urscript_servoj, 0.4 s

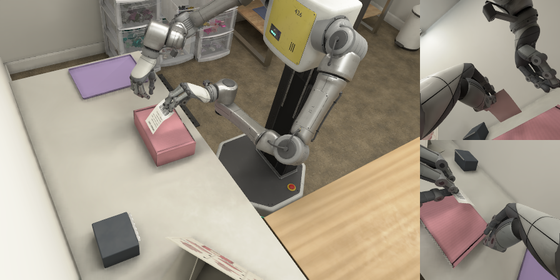R joints 38 31 -35 112 39 -92 39, 628 -128 145, -18 4 -98, 94 31 -16, 6, tips 17 39 134, 25 62 135, 6 61 135, -11 63 132. L joints 35 26 -73 105 -57 -78 93, 609 4 191, 86 -4 -51, -51 2 -86, 0, tips 18 -44 133, 24 -55 135, 6 -57 135, -11 -52 130. Torso joints 766. Base. Camera 1047 842 1095, -41 -52 -75, -86 50 11
servoj([0.6707, 0.5487, -0.6024, 1.9575, 0.6860, -1.6104, 0.6864]) # right
rq_move(241) # right
set_thumb([0.017, 0.039, 0.134]) # right
set_index([0.025, 0.062, 0.135]) # right
set_middle([0.006, 0.061, 0.135]) # right
set_ring([-0.011, 0.063, 0.132]) # right
servoj([0.6093, 0.4523, -1.2700, 1.8378, -0.9975, -1.3637, 1.6300]) # left
rq_move(255) # left
set_thumb([0.018, -0.044, 0.133]) # left
set_index([0.024, -0.055, 0.135]) # left
set_middle([0.006, -0.057, 0.135]) # left
set_ring([-0.011, -0.052, 0.130]) # left
set_torso([0.766])
set_base([0.000, 0.000, 0.0000])

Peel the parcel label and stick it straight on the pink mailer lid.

set_thumb([0.016, 0.040, 0.134]) # right
set_index([0.025, 0.061, 0.135]) # right
servoj([0.6070, 0.4169, -1.2834, 1.8295, -1.0174, -1.3868, 1.6135]) # left
set_thumb([0.013, -0.059, 0.127]) # left
set_index([0.023, -0.045, 0.131]) # left
set_middle([0.006, -0.052, 0.132]) # left
set_ring([-0.011, -0.051, 0.130]) # left
set_base([0.000, 0.000, -0.0004])
